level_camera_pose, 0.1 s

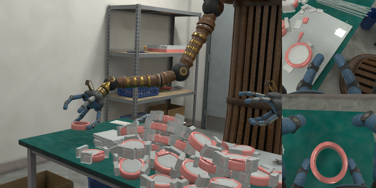R -305 406 1750, -53 53 -66, -32 60 73, 130, tips 0 -73 179, 74 0 179, -1 76 179, -77 1 179. L 545 362 1685, -84 53 11, -28 -60 75, 152, tips 0 142 158, 140 0 160, 0 -30 179, -30 0 179. Camera 520, 1 16 99, 100 -4 0
R424602687447553434468560573130t500500500i500500500m500500500r500500500 L636591671416553511472440575152t500500500i500500500m500500500r500500500

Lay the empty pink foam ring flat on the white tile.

R432599689450553431465560572115m497494499r507503499 L636590671416553511472440575153
